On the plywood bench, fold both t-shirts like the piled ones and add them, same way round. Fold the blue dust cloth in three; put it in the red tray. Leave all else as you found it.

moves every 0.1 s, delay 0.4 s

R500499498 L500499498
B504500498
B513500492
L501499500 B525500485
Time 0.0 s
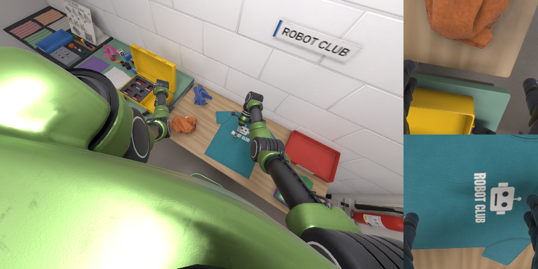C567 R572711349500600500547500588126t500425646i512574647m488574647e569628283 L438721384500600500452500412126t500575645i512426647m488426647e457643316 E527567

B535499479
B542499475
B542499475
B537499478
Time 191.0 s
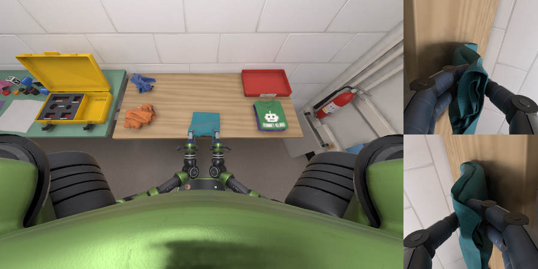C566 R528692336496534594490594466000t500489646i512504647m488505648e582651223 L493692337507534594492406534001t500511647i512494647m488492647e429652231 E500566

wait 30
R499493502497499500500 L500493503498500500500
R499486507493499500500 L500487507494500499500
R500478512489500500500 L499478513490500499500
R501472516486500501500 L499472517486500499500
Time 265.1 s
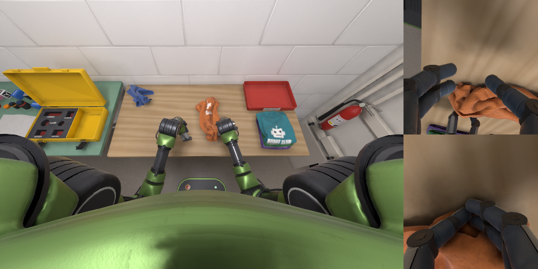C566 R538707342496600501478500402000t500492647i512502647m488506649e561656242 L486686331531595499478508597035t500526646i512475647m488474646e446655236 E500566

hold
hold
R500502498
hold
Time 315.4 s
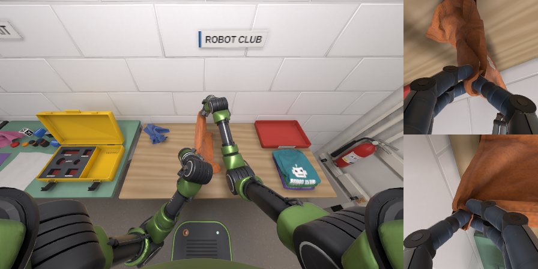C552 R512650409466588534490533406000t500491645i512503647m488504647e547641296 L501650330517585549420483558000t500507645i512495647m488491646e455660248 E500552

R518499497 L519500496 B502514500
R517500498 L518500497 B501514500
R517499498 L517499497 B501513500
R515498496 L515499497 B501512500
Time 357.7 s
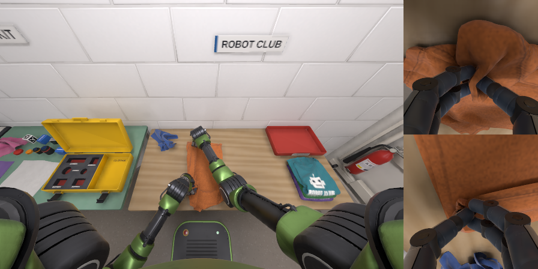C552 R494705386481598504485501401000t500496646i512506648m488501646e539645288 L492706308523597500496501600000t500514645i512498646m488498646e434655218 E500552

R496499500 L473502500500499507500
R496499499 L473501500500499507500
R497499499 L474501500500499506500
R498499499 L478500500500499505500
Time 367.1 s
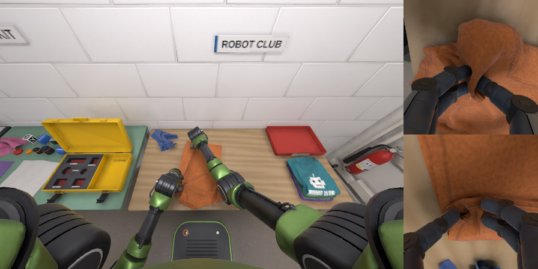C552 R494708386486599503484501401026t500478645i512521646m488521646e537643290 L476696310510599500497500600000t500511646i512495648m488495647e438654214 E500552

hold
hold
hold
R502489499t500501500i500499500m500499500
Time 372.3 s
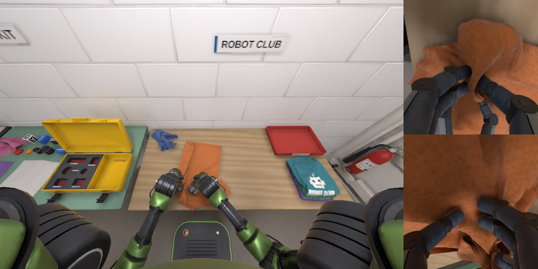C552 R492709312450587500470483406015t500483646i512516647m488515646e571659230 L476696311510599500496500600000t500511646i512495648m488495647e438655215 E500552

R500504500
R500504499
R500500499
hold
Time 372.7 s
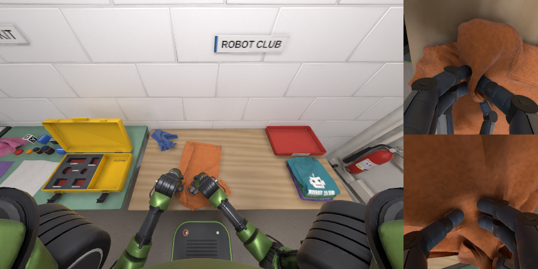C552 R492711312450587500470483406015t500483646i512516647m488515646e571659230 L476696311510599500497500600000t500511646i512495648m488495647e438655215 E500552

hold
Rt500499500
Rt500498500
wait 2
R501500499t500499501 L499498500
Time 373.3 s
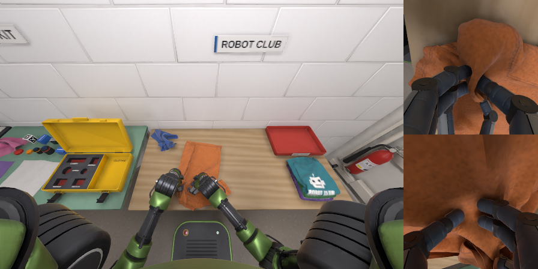C552 R492711312450587500470483406015t500484645i512516647m488515646e570659230 L476696310510599500497500600000t500511646i512495648m488495647e438655215 E500552

L498497500
L496495500
L494493499
L493492499
L492492500
L492492500
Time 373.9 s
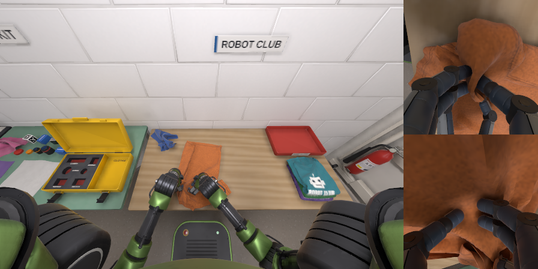C552 R492711312450587500470483406016t500483646i512516647m488515646e571659230 L476696311510599500496500600000t500511646i512495648m488495647e438655215 E500552

L493492500
L494493500
L495494500
hold
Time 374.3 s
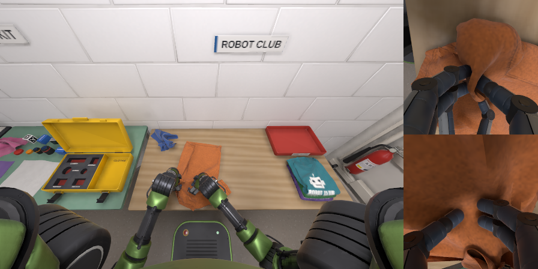C552 R492711312450587500470483406016t500483646i512516647m488515646e571659230 L473694311510599500496500600000t500511646i512495648m488495647e439654214 E500552

hold
hold
hold
hold
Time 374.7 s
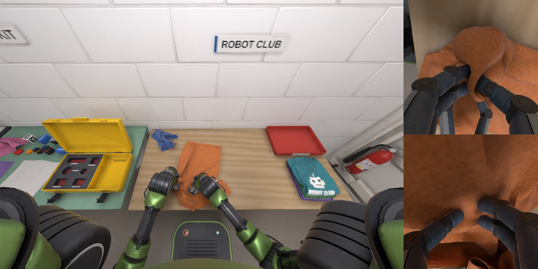C552 R492711312450587500470483406016t500483646i512516647m488515646e571659230 L471691311510599500496500600000t500511646i512495648m488495647e440654213 E500552

L495498499500498499500
L490495499500496499500
Rt500498500 L483492499499493499500
L478490499499491499500
L474488499499489499500
Rt500499500 L473488499499488499500
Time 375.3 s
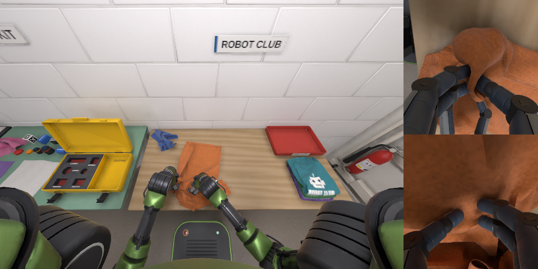C552 R492711312450587500470483406016t500483646i512516647m488515646e571659230 L470691311511599500496500600000t500511646i512495648m488495647e440654213 E500552

L473488499498488499500
L473488499498488499500
L473488499498488499500
L473488499499488499500
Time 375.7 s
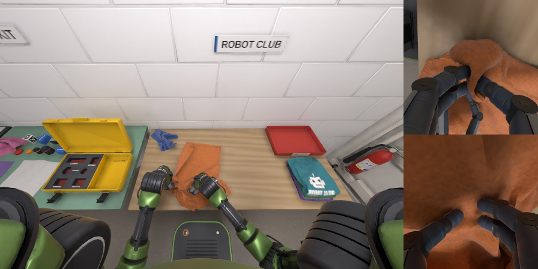C552 R492711312450587500470483406016t500482645i512516647m488515646e571659230 L463688311512599500485502599000t500511646i512495648m488495647e444654212 E500552

Rt500499501 L478489499499490500500
L483492499499493500500
L490495499499496500500
hold
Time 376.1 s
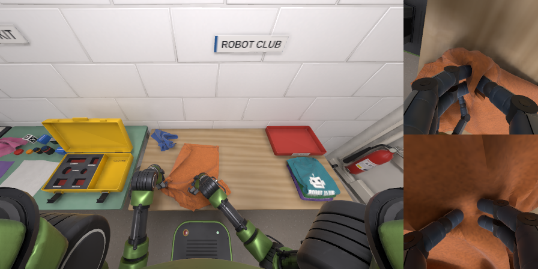C552 R492711312450587500470483406016t500483645i512516647m488515646e571659230 L454684311514599500472504596000t500510646i512495647m488495647e449654212 E500552

hold
hold
hold
hold
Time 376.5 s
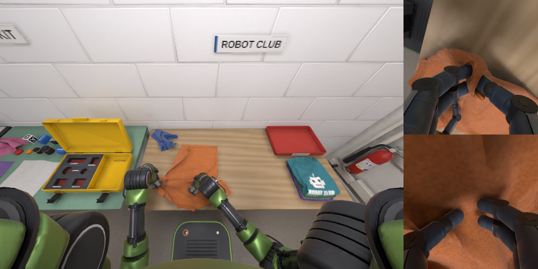C552 R492711312450587500470483406016t500483646i512516647m488515646e571659230 L449682311515599500464505593000t500510646i512495647m488495647e452655214 E500552

hold
R501491501500500499500 L501499500
R503481504 L502499500
R505471512501499497500 L504499501500501501500
R506468521502498495500t500501500 L506499501
R506475533503497493500 L507499501501502501500
R506485543504496492500 L507499501501502500500
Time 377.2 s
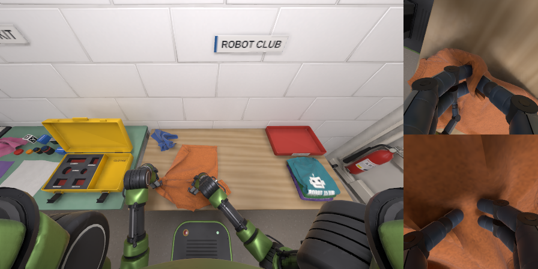C552 R492710312451587500470483406016t500482646i512516647m488515646e571659230 L449681311514599500464505593000t500510646i512495647m488495647e452655214 E500552

R504493550504496492500 L506500501501503500500
R504496553504496492500 L505500501
R503497554504497492500 L504500501500502500500
R503498553504497492500 L504499500500502500500
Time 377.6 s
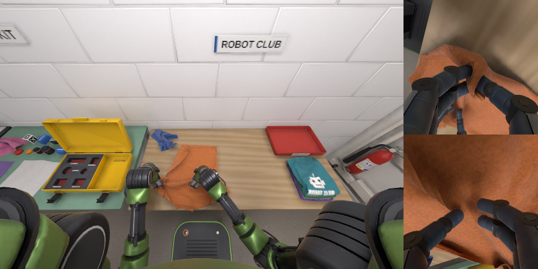C552 R494700322456590501472487405016t500483646i512516647m488515646e565660236 L451681311514599500466505594000t500510646i512495647m488495647e451655214 E500552

R502498553505497492500 L504499500500502500500
R502498553505497492500 L504499500501503500500
R501498553504496491500 L505499500
R500498553504496491500 L505500500501503500500
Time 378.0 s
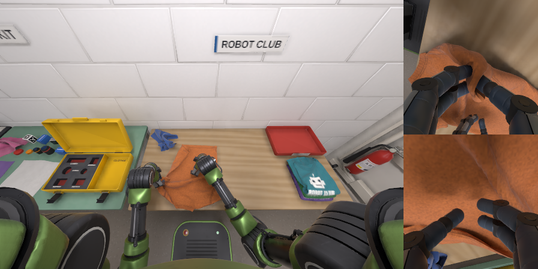C552 R496699337463593502475493404016t500483646i512516647m488515646e558660245 L452681312514599500468504595000t500510646i512495647m488495647e450655214 E500552

R500499553503495489500 L505500501
R500502551503495488500 L505500501500503500500
R499513546501494487500 L505499501
R499525537500494487500 L506499501500502500500
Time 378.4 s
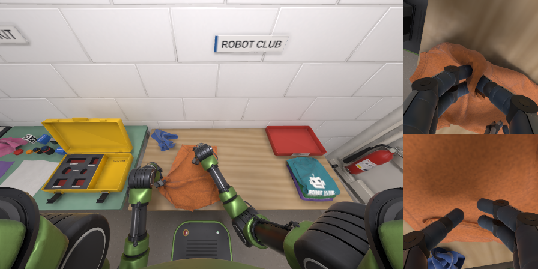C552 R497699357474596505479499402016t500483646i512516647m488515646e549657262 L454681312514599500471504596000t500510646i512495648m488495647e449655214 E500552

R499529526499495489500
R500526517499497492500 L504500500
R500516508500498495500 L502500499501501500500
R500508503
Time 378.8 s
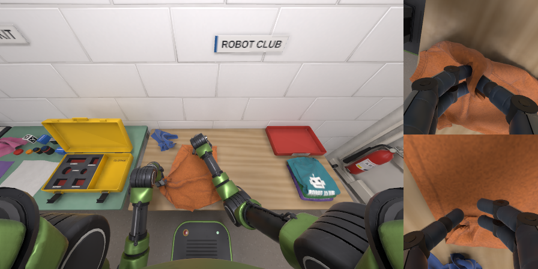C552 R497702371485599505485503401016t500483646i512516647m488515646e544653273 L455681313513599500473504596000t500510646i512495648m488495647e449655215 E500552

hold
hold
hold
hold
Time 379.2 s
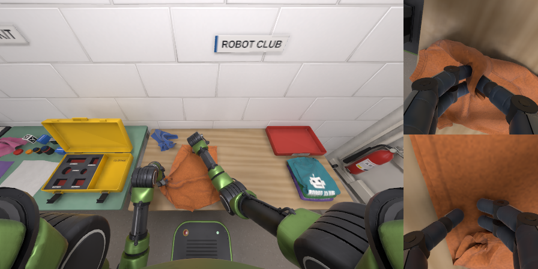C552 R497710377495600503489502401016t500483646i512516647m488515646e539648282 L456681313513599500474503597000t500510646i512495648m488495647e449655214 E500552

R501500499
R501500499
R501500499 L501499499
R501500499
hold
R501501499
hold
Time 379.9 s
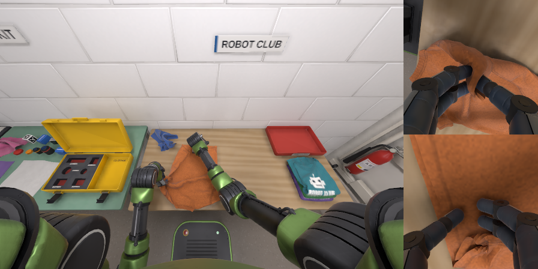C552 R497710377495600503489503401016t500483646i512516647m488515646e539648282 L456681313514599501475503597000t500510646i512495648m488495647e449655214 E500552

hold
hold
R500499499
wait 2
R500500500
hold
R501501499
R501500499
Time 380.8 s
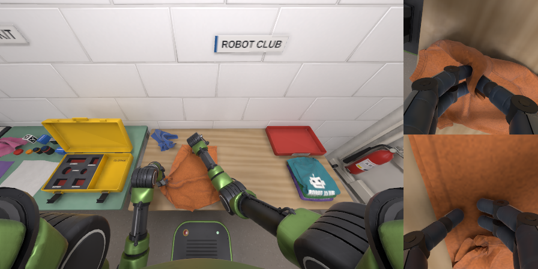C552 R497711378495600503489503401016t500483646i512516647m488515646e539648282 L456681313514599501475503597000t500510646i512495648m488495647e449655215 E500552

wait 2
R501500501
R502500504
R503500508500501500500
R505500512
R505500515
R506500516
R506500516500501500500
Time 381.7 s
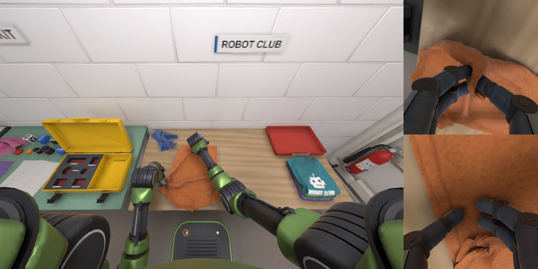C552 R497711378495600503489503401015t500483646i512516646m488515646e539648283 L456681313514599501475503597000t500510646i512495648m488495647e449655215 E500552

R506500517
R505499515
R504499512
R503500508
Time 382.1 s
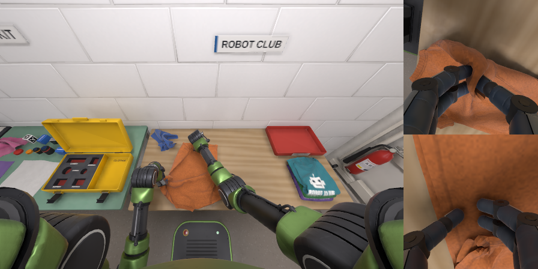C552 R499711383495600503488502401015t500483646i512516646m488515646e538645287 L456681313514599501475503597000t500510646i512495648m488495647e449655215 E500552

hold
R502500501
hold
hold
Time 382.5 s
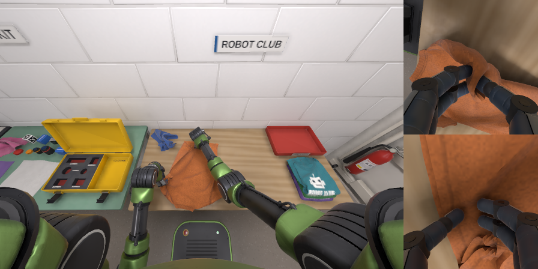C552 R501711388495600503487502401016t500483646i512516646m488516646e537642291 L456681313514599501475503597000t500510646i512495648m488495647e449655215 E500552

hold
hold
hold
hold
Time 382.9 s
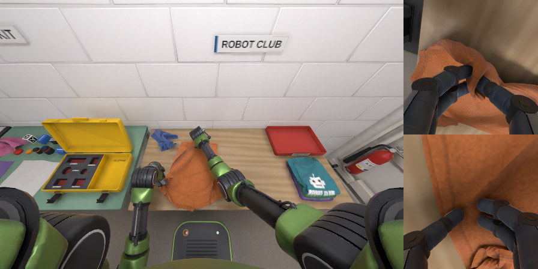C552 R501711389495600503487502401016t500483646i512516647m488515646e537642292 L456681313514599501475503597000t500510646i512495648m488495647e449655215 E500552

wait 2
R500493499501500501500t500492499i500508500m500508500
R500486499t500490499i500512500m500511500
R498476498502500502500t500491500i500512500m500509500
R494470497502500502500i500505500
R485473494502500502500
R476480491502500502500i500498500
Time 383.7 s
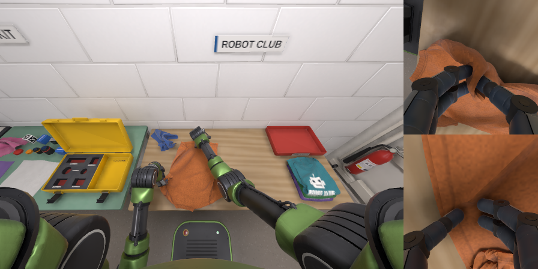C552 R501711389495600503487503401018t500482646i512517647m488517646e537642292 L456681313514599501475503597000t500510646i512495648m488495647e449655214 E500552

R469489489
R466494489501499501500i500499500
R465496490501499501500
R466498491
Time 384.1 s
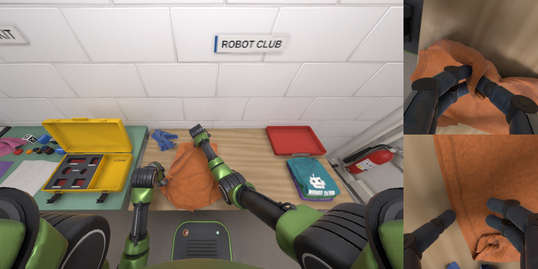C552 R499703388493600505487504401036t500473646i512527647m488526647e538643290 L456681313514599501475503597000t500510646i512495648m488495647e448655214 E500552

R471498492
R478499493
R487499495
hold
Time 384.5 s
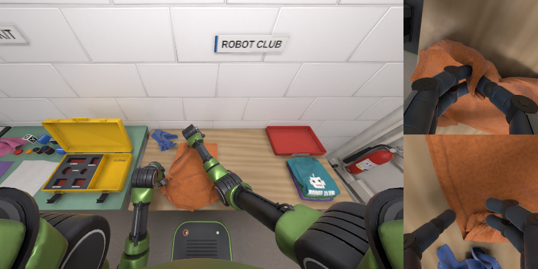C552 R488700385492599507488506401036t500473646i512526647m488526647e534643289 L456681313514599501475503597000t500510646i512495648m488495647e449655214 E500552

R498499499500499500500
hold
hold
R501499499
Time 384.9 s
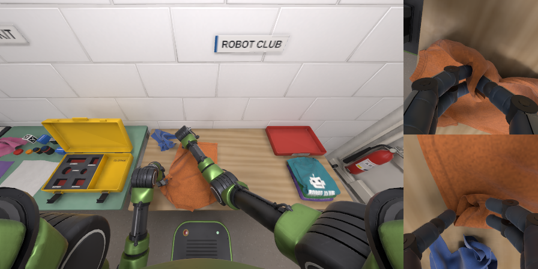C552 R480700383491599507488506401036t500473646i512526647m488526647e530641289 L456681313514599501475503597000t500510646i512495648m488495647e449655214 E500552

R501501498
R500506497499500500500
R498513496498501499500
R496519495497501498500
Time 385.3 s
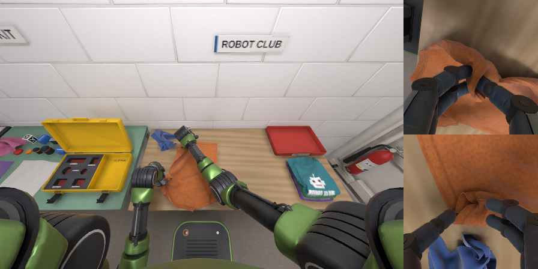C552 R479700383491599507489506401036t500473646i512526647m488526647e529640289 L456681313514599501475503597000t500510646i512495648m488495647e449655214 E500552

R496521494496501497500
R497519495
R498512497
R500507497499501499500
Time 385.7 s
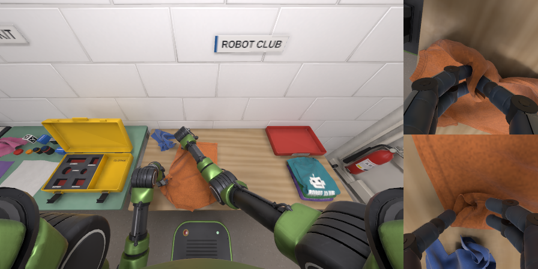C552 R478703382492600505488504401036t500473646i512526647m488526647e528639290 L456681313514599501475503597000t500510646i512495648m488495647e449655214 E500552

hold
hold
hold
hold
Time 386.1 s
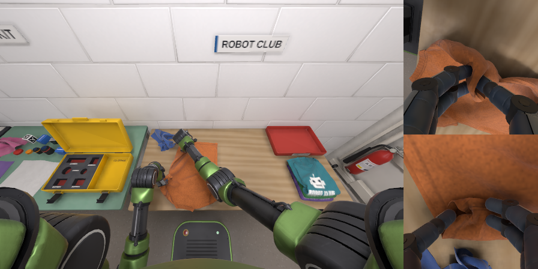C552 R478708381494600503488502401036t500473646i512526647m488526647e527638292 L456681313514599501475503597000t500510646i512495648m488495647e449655214 E500552

hold
hold
R501498500
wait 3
Rt500505500i500496500m500496500
Ri500495500m500495500
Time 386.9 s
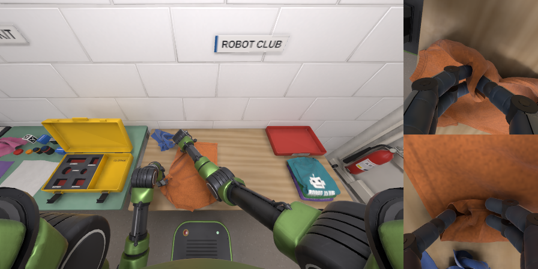C552 R478709381495600502487501401036t500473646i512526647m488526647e526637292 L456681313514599501475503597000t500510646i512495648m488495647e449655214 E500552

Rt500505500i500495500
Rt500505500i500495500m500495500
Rt500505500i500495500m500495500
Rt500505500i500495500m500495500
Rt500505500i500495500m500495500
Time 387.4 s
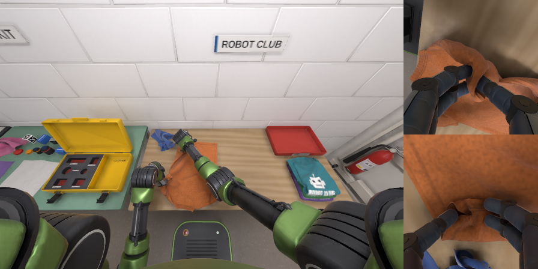C552 R478709381495600502487501401028t500477646i512523647m488522647e526637292 L456681313514599501475503597000t500510646i512495648m488495647e449655214 E500552

Rt500505500i500495500m500495500
Rt500505500i500495500m500495500
Rt500505500i500495500m500495500
Rt500505500i500495500m500495500
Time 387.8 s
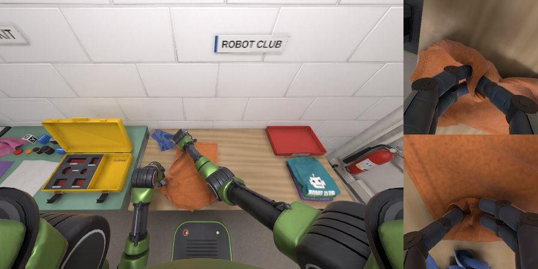C552 R478709381495600502487501401018t500482646i512518647m488518647e526637292 L456681313514599501475503597000t500510646i512495648m488495647e449655214 E500552

Rt500505500i500495500m500495500
Rt500506500i500495500m500495500
Rt500506500i500495500m500495500
Rt500506500i500494500m500495500
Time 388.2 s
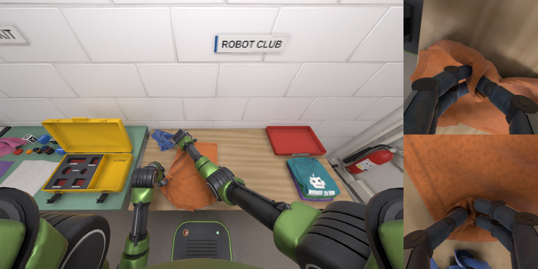C552 R478709381495600502487501401007t500488646i512512647m488512647e526637292 L456681313514599501475503597000t500510646i512495648m488495647e449655214 E500552

Ri500494500m500494500
Rt500503499i500498499m500497499
Rt500510495i500492496m500492496
Rt500517492i500487494m500487494
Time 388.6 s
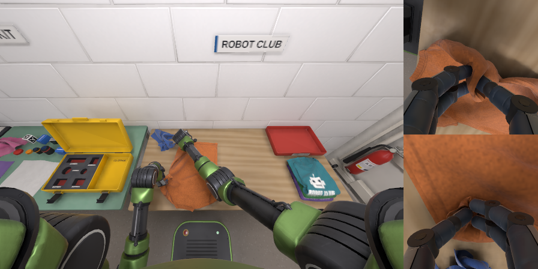C552 R478709381495600502487501401000t500494646i512507647m488507647e526637292 L456681313514599501475503597000t500510646i512495648m488495647e449655214 E500552

Rt500520489i500484492m500485492
Rt500518490i500485493
Rm500486493
hold
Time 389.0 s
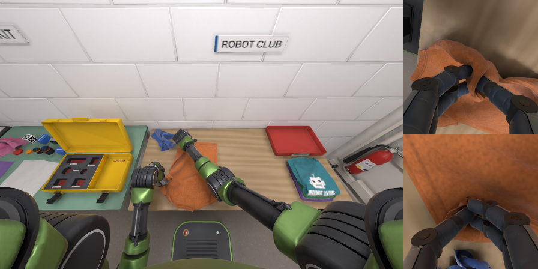C552 R478709381495600502487501401000t500497646i512504647m488504647e526637292 L456681313514599501475503597000t500510646i512495648m488495647e449655214 E500552

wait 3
R501496500500500501500 L503500500500501499500
R503492502 L506500501500502499500
R505486504501500501500 L510501502500503498500
R506483505501499501500 L513502502500504497500
R506484505501499502500 L513502502
R505487504 L511502501500503498500
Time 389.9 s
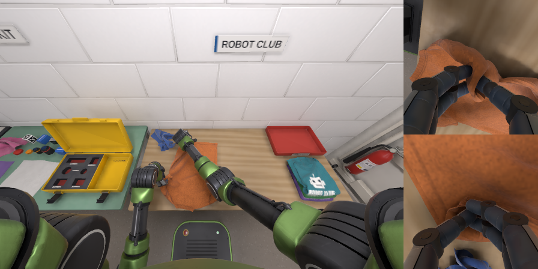C552 R478708381495600502487501401000t500499645i512503647m488503646e526637292 L456681313514599500475503597000t500510646i512495648m488495647e449655214 E500552

R503492502501500501500
Rt500498500i500501500m500501500
R501498499t500496500
hold
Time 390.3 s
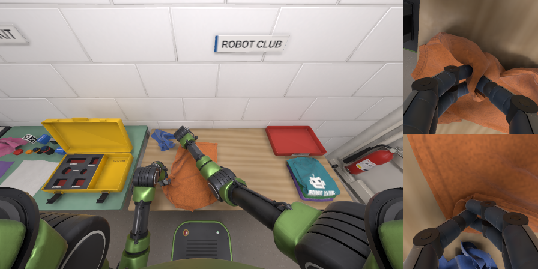C552 R479703383493600503488502401000t500499645i512503647m488503646e528638292 L460682314517599500479504598000t500510646i512495648m488495647e448656216 E500552

hold
Rt500503499i500498499m500497499
Rt500501499i500499499m500499499
hold
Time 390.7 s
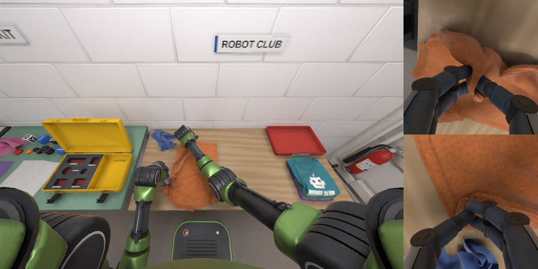C552 R480702384493600504488503401000t500495645i512504647m488504647e528638292 L461683314517598499480504598000t500510646i512495648m488495647e448656216 E500552

Rm500499500
Rt500502499i500498499m500498499
Rt500503499
Rm500498499
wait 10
R502498499t500501500i500499500m500499500 L505501500500500499500
R503497499500500501500t500493501i500507501m500507501 L510503500501501499500
R505496499500500502500t500482501i500517501m500517501 L517506501501502498500
R506496499501500503500t500479500i500521500m500521500 L521509501501502498500
R506495500501501503500t500484500 L524511501501502497500
R506496499501501503500 L524512501501502497500
R506495499501501503500i500504500m500504500 L524513501501502496500
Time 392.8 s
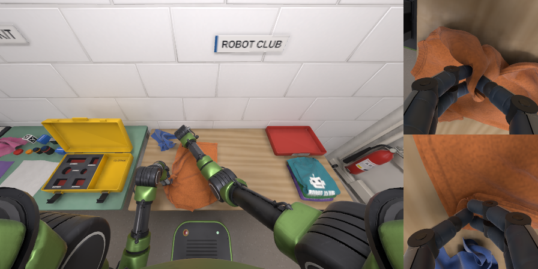C552 R480702384492600504488503401000t500492645i512507647m488507647e528639292 L463683314518598500481504598000t500510646i512495648m488495647e448656216 E500552

R507496499501500503500 L523514501501502496500
R506495500501500503500 L523514501501502496500
R506496499500500503500 L523515501501502497500
R505497499500500503500 L522516501501502497500
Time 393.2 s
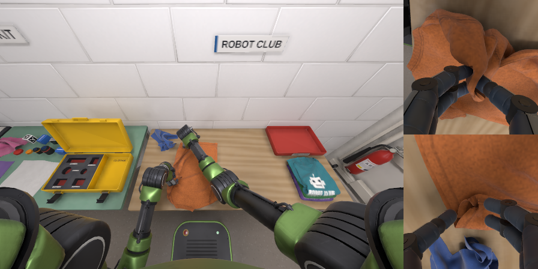C552 R482700384489599505487503401034t500474646i512525647m488525646e531641290 L471687315522598500483504599000t500510646i512495648m488495647e444656216 E500552

R505497499501500503500 L521517501500502497500
R505497500501500503500 L520517501500502497500
R505497499501500503500 L520518501501501497500
R505497499501500503500 L519519500501501497500
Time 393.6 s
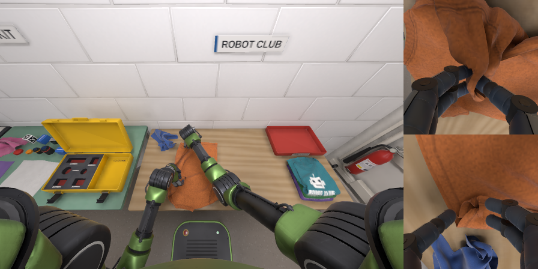C552 R483699384486599505487503401035t500473646i512526647m488526647e532642289 L478692315525597500485504599000t500510646i512495648m488495647e443656217 E500552

R504497499501500503500 L518519500501501497500
R503498499 L515516500501501497500
R502498499500500502500 L512512500
L507507499
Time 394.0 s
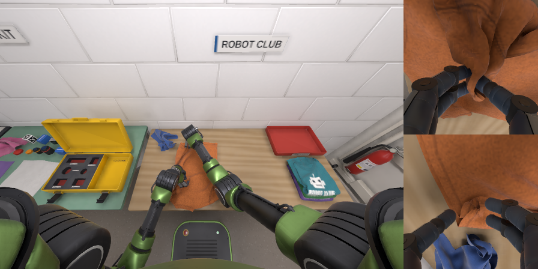C552 R485698384482598506487504401035t500473646i512526647m488526647e535644287 L485699316528596500488504599000t500510646i512495648m488495647e441656218 E500552

L504503499500500499500
hold
hold
hold
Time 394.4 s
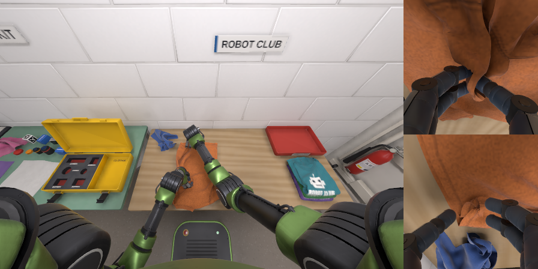C552 R485698384480598507486504401035t500473646i512526647m488526647e536644287 L489703316531595500489503599000t500510646i512495648m488495647e440656219 E500552

hold
Rt500499500i500501500
R497500497500500499500t500498500i500502500m500502500
R492501495500500497500t500498500
R486504492499499495500i500502500m500502500
R481507490499499493500
R481511490498499492500
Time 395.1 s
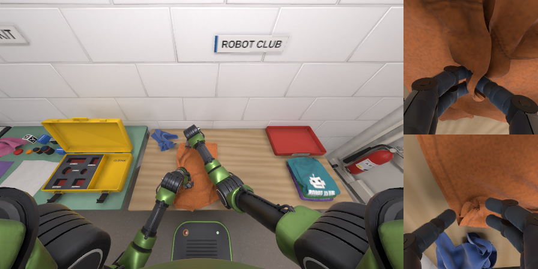C552 R485698384480598507486504401035t500473646i512526647m488526647e536645287 L490704316531595500489504599000t500510646i512495648m488495647e440656219 E500552

R482515490498500492500
R487519493498500493500
R492522494498500494500
R496519497
